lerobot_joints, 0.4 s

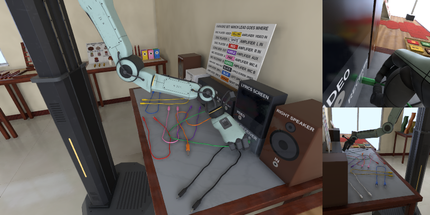R joints 12 13 65 -37 -46 96, 658 -198 822, 44 7 -90, 17 -99 0, 0, tips 20 46 127, 25 64 130, 8 54 76, -14 51 68. Torso joints 803. Base. Camera 365 -714 1310, -5 87 -49, 100 2 -6
{"j1.pos": 12.3, "j2.pos": 12.7, "j3.pos": 64.8, "j4.pos": -36.6, "j5.pos": -45.8, "j6.pos": 95.6, "grip.pos": 0, "thumb_x.pos": 20.3, "thumb_y.pos": 46.0, "thumb_z.pos": 127.4, "index_x.pos": 25.0, "index_y.pos": 64.2, "index_z.pos": 129.9, "middle_x.pos": 8.3, "middle_y.pos": 53.6, "middle_z.pos": 75.6, "ring_x.pos": -13.6, "ring_y.pos": 51.1, "ring_z.pos": 67.7, "t1.pos": 802.7, "forward.pos": 0.0, "left.pos": 0.0, "turn_left.pos": 0.0}

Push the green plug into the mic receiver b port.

{"j1.pos": 12.4, "j2.pos": 12.6, "j3.pos": 64.8, "j4.pos": -36.5, "j5.pos": -45.7, "j6.pos": 95.6, "grip.pos": 0, "thumb_x.pos": 24.8, "thumb_y.pos": 64.5, "thumb_z.pos": 116.7, "index_x.pos": 29.1, "index_y.pos": 46.1, "index_z.pos": 118.0, "middle_x.pos": 8.3, "middle_y.pos": 53.2, "middle_z.pos": 76.0, "ring_x.pos": -13.6, "ring_y.pos": 50.7, "ring_z.pos": 68.0, "t1.pos": 802.8, "forward.pos": -0.1, "left.pos": 0.0, "turn_left.pos": 0.0}
